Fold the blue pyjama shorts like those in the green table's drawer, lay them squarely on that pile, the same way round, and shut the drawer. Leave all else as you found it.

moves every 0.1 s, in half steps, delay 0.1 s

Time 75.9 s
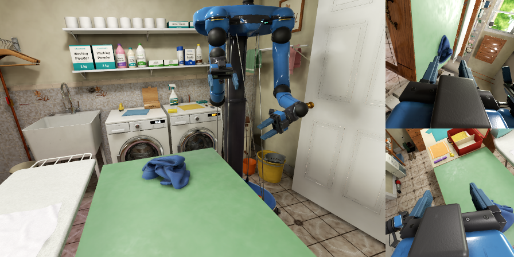C519 R532526454503557418400500497094e537555552 L576581460412538470464407487050e639550556

B526508492
B523508493
B520507494
B517505495
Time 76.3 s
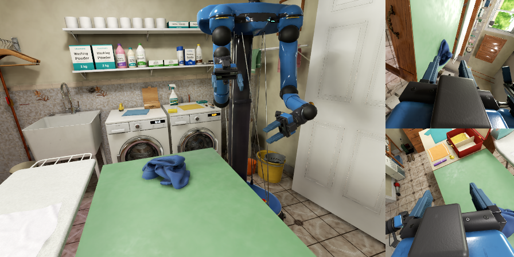C519 R534526446501557418400500499094e540555545 L578581452412538472464407488050e643550548

B513504496
B509503497
B506502498
hold
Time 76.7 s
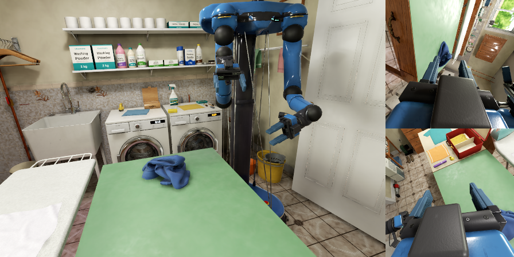C519 R535526442500557418400500500094e543555539 L579581447411538473464407489050e646550541

hold
hold
R500500502 L500500502
R500508500e500508500 L500508500e500508500
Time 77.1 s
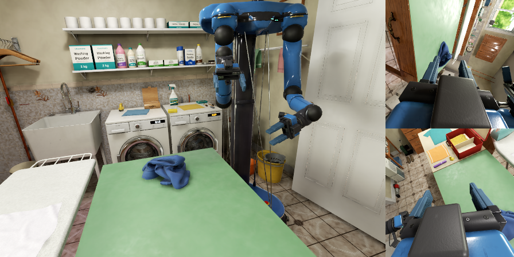C519 R535526442500557418400500500094e543555539 L579581447411538473464407489050e646550541

R500518498e500518500 L500518498e500518500
R500526500e500528498 L500526498e500528500
R500532500e500536498 L500534500e500536500
R500540500e500540502 L500540502e500540500
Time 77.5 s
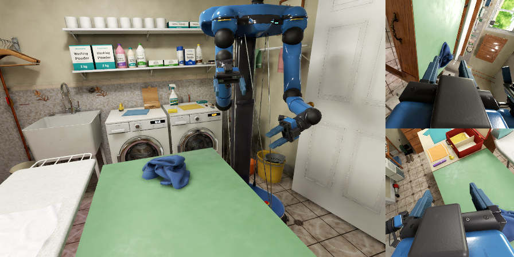C519 R535532442500557418400500500094e543561539 L579587447411538473464407489050e646556541

R500548500e501542508 L500548502e500540500
R500550502e501542510 L500550500e500540498
R500546502e501542506 L500544500e500540498
R500540500e500540500 L500540500e500540500
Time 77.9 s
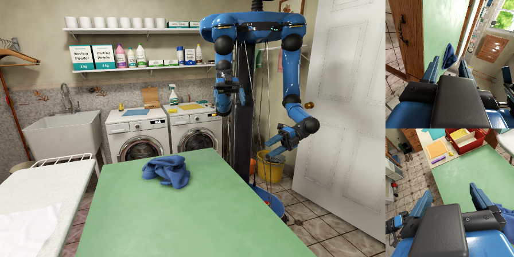C519 R535543442500557418400500500094e543571541 L579598447411538473464407489050e646565540

R500538500e500540498 L500540500e500540500
R500536500e500540496 L500538500e500540500
R500538500e500540498 L500538500e500540500
R500540500e500540502 L500540502e500540500
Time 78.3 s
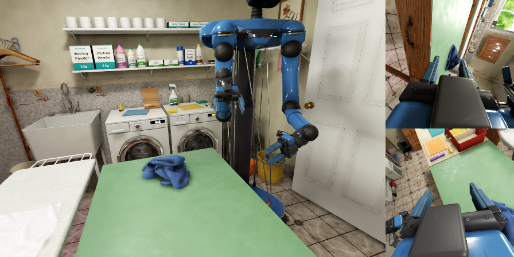C519 R535551442500557418400500500094e543577541 L579606447411538473464407489050e646572540

R500540500e500540500 L500538502e500540500
R500536500e500540498 L500536500e500540500
R500538502e500540500 L500540500e500540500
R500538500e500540500 L500538500e500540500
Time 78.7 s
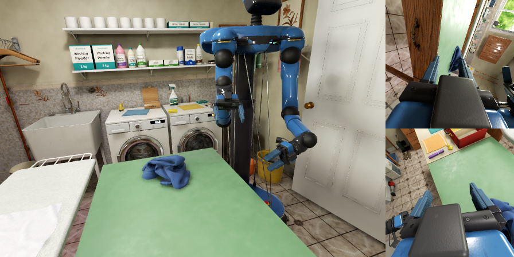C519 R535560442500557418400500500094e543586541 L579614447411538473464407489050e646581541

R500540500e500540500 L500540500e500540500
R500538500e500540498 L500538500e500540500
R500538500e500540500 L500538500e500540500
R500538500e500540500 L500540500e500540500
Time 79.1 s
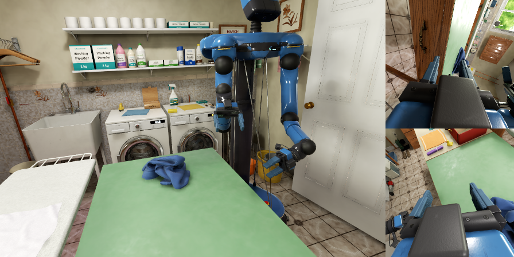C519 R535570442500557418400500500094e543597541 L579624447411538473464407489050e646592540

R500540502e500540500 L500540500e500540500
R500538502e500540500 L500538500e500540500
R500538500e500540500 L500538500e500540500
R500538500e500540498 L500538502e500540500
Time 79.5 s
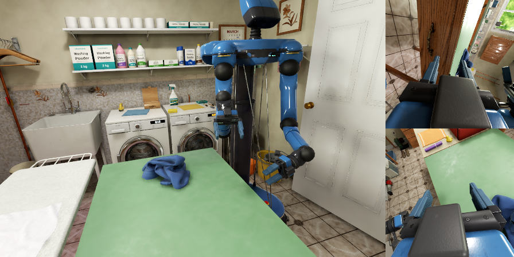C519 R535578442500557418400500500094e543606541 L579633447411538473464407489050e646601540

R500540500e500540500 L500538502e500540500
R500538500e500540500 L500538500e500540500
R500538500e500540498 L500538500e500540500
R500532500e499538492 L500532500e500540500
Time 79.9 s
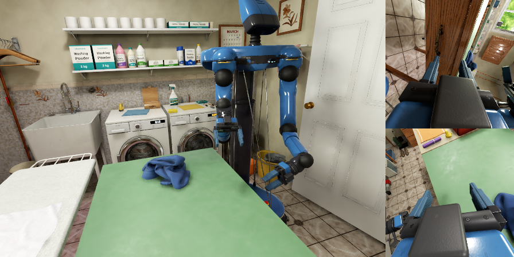C519 R535587442500557418400500500094e543615541 L579642447411538473464407489050e646610541

R500524500e499534488 L500524500e500538502
R500516502e499522492 L500516500e500524500
hold
hold
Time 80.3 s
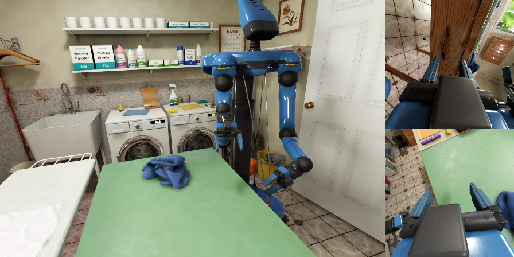C519 R535591442500557418400500500094e543620539 L579646447411538473464407489050e646615541

hold
R500502500
hold
L500502500
L498504500
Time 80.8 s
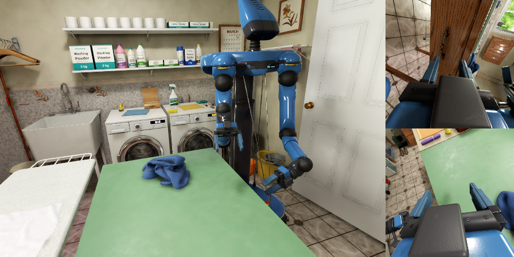C519 R535591442500557418400500500094e543620539 L579646447411538473464407489050e646615541

L496508500
L496510498
L496510498
L496510498500500500495
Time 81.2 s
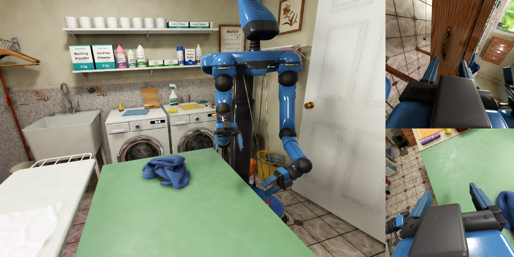C519 R535591442500557418400500500094e543620539 L578648446411538473464407489050e645615540

L494510499
L494508499
L494508499
L494508499
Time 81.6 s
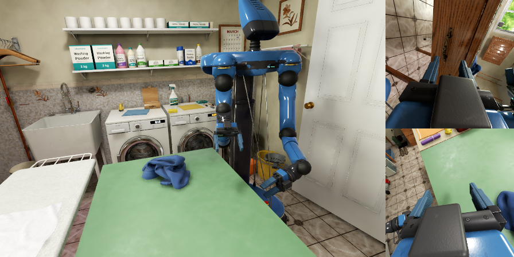C519 R535591442500557418400500500094e543620539 L577650446411538473464407489050e645614539

L494508499500502500500
L494510499
L494510499
L494508499
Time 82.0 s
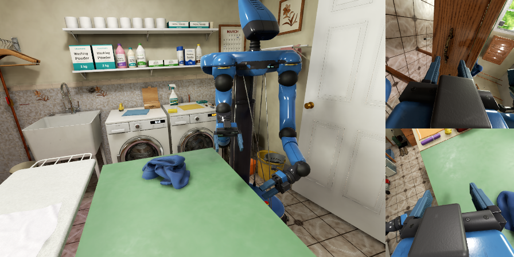C519 R535591442500557418400500500094e543620539 L575652446411538474464407489045e644614538

L494508499500500500497
L494508499
L494508499
L492508497
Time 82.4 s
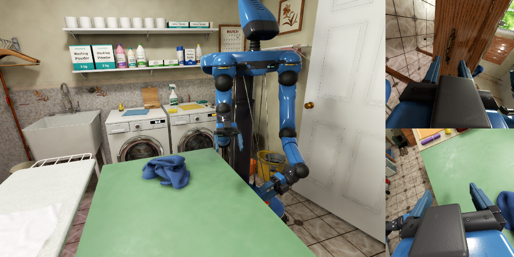C519 R535591442500557418400500500094e543620539 L574654445411538474464407489045e643613536

L492506497
L492508499
L494508499
L494506499
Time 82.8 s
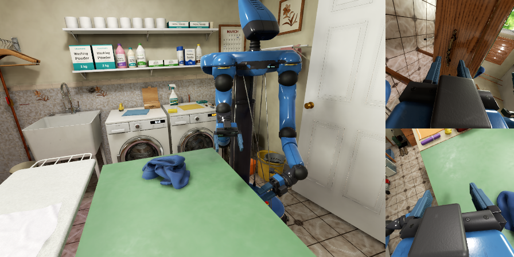C519 R535591442500557418400500500094e543620539 L572656445411538474464407489042e642612535

L492506497
L492508497500500500497
L494508499
L492506499
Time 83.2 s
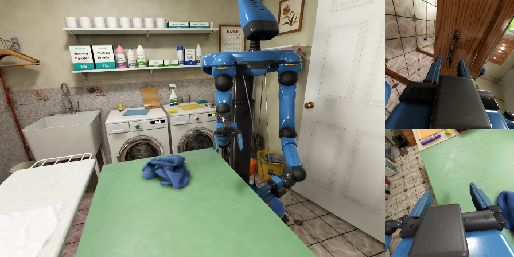C519 R535591442500557418400500500094e543620539 L570657444411537474464407489042e641611533

L492504497
L492504497
L490506499
L490506499500502500500
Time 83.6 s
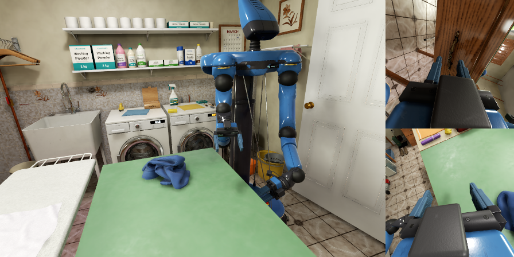C519 R535591442500557418400500500094e543620539 L568659444411538474464407489039e640610532

L492506497
L492504497
L492504497500500500497
L492504497498500500497
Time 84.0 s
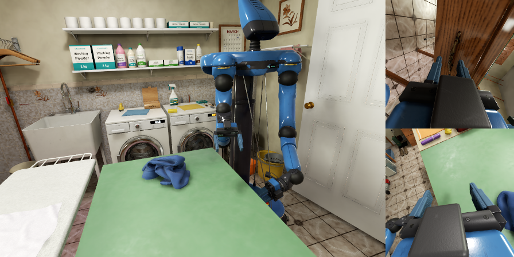C519 R535591442500557418400500500094e543620539 L566660443411537475464407489039e639609530

L492504497
L490504497
L490504499
L490504499
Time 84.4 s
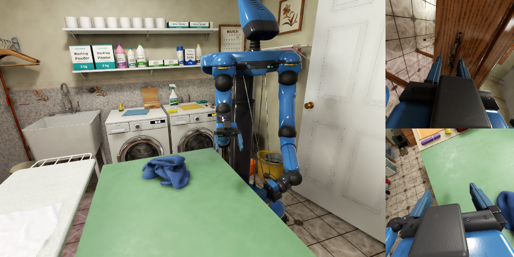C519 R535591442500557418400500500094e543620539 L564661442411537474464407490039e638608528

L490504497
L490504497
L492504497
L492504497
